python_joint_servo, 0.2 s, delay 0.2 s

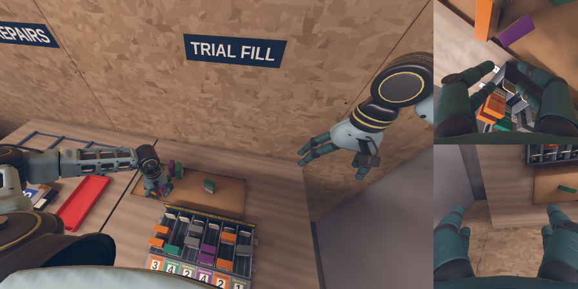R joints 99 50 -85 109 100 -99 -30, 441 -180 443, 0 0 -100, 0 100 0, 112, tips 19 -66 131, 19 66 131, -19 66 131, -19 -66 131. L joints 52 74 -88 110 -112 65 -8, 349 342 136, -8 2 -100, 65 -76 -7, 31, tips 19 23 131, 19 -23 131, -19 -23 131, -19 24 131. Torso joints 938. Base. Head 17 49. Camera 128 24 786, 63 20 -75, 30 -95 0
right.servo_j([1.736, 0.869, -1.491, 1.903, 1.740, -1.729, -0.519])
right.gripper.move(0.112)
right.move_thumb(0.019, -0.066, 0.131)
right.move_index(0.019, 0.066, 0.131)
right.move_middle(-0.019, 0.066, 0.131)
right.move_ring(-0.019, -0.066, 0.131)
left.servo_j([0.902, 1.291, -1.543, 1.918, -1.953, 1.138, -0.144])
left.gripper.move(0.031)
left.move_thumb(0.019, 0.023, 0.131)
left.move_index(0.019, -0.023, 0.131)
left.move_middle(-0.019, -0.023, 0.131)
left.move_ring(-0.019, 0.024, 0.131)
torso.move(0.938)
base.move(0.000, 0.000, 0.000)
head.move(0.301, 0.849)

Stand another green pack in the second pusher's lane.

left.servo_j([0.951, 1.231, -1.506, 1.642, -1.834, 1.099, -0.754])
left.move_index(0.019, -0.024, 0.131)
